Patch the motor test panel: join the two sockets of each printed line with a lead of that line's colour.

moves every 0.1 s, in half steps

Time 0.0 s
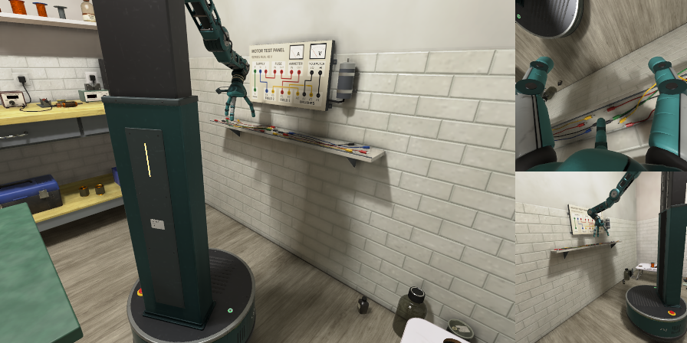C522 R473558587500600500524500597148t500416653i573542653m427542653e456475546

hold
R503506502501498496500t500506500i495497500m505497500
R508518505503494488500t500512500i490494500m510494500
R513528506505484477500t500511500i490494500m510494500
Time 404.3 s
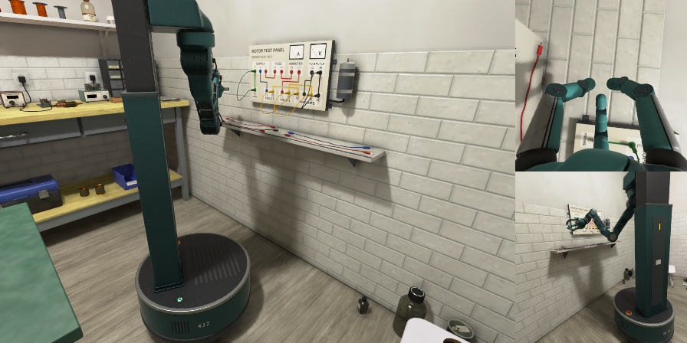C522 R445533656520510598551414498022t500481653i517510653m484509653e442565560

R502558508491516580500
R499556504491516580500
R497554501489516579500
R496552499489516579500
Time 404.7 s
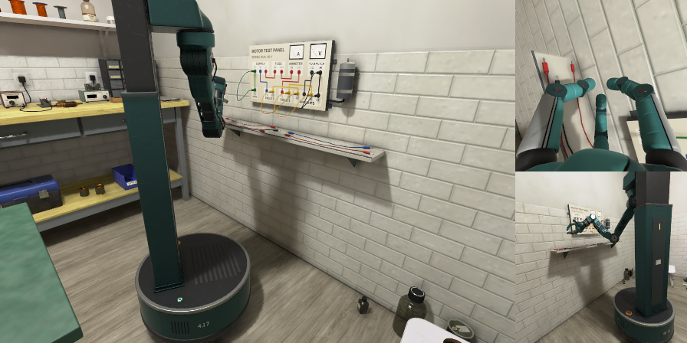C522 R445544657521527594587450495022t500481653i517510653m484509653e446567555

R496548499489516579500
R496544499487516578500
R496542502485516578500
R498540506485516578500
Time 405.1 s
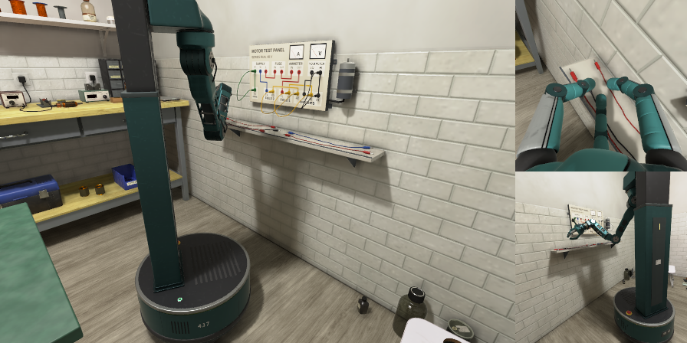C522 R443555657511546588599506485022t500481653i517510653m484509653e448570551

R502540511480514578500
R505542515477514576500
R509542520472514575500
R512542525469514573500
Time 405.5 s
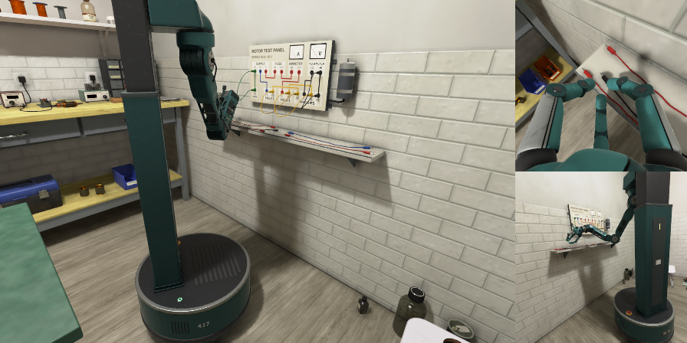C522 R444565660486562577574558467022t500481653i517510653m484509653e452569552

R519540526469512570500
R520538525469512566500
R520530520473510552500
R516520515480508537500
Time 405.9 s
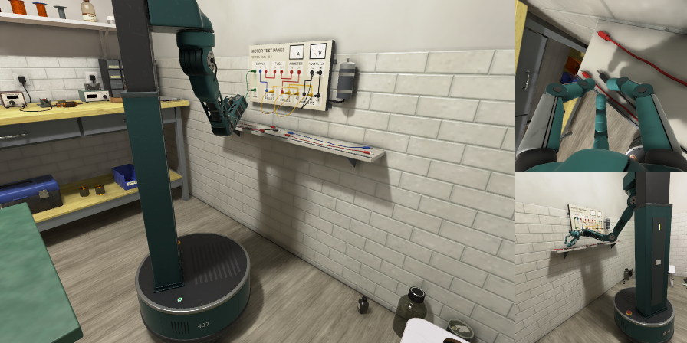C522 R447573665463566565541575448022t500481653i517510653m484509653e457565557

R507510507489504521500
hold
hold
hold
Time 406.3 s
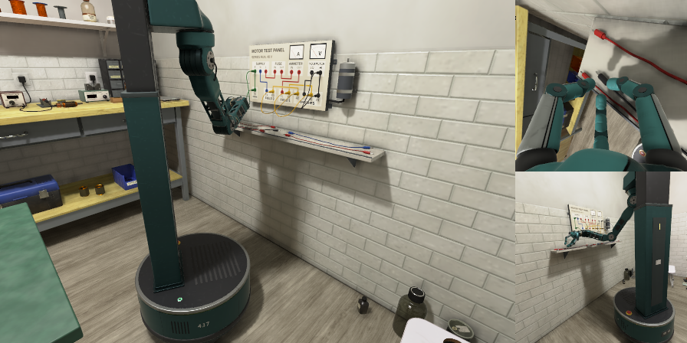C522 R448573665459566563536575445022t500481653i517510653m484509653e458564558

hold
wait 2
R495504508
R492508516500498500500
R489510521500496500500
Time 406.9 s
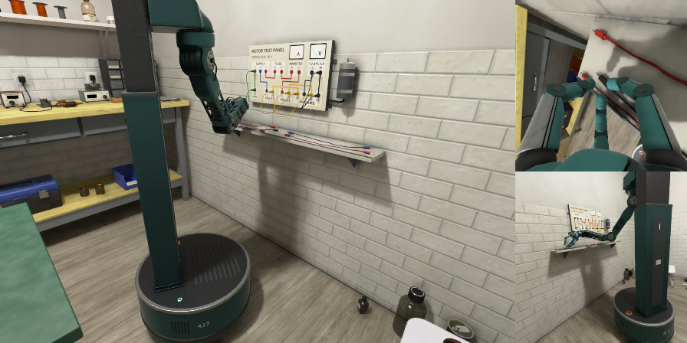C522 R447574667459566563536575445022t500481653i517510653m484509653e458563559

R487512523
R490516515502498501500
R497516508t500501499i498499499m501499499
R506512506500500500500t500502500m501499500
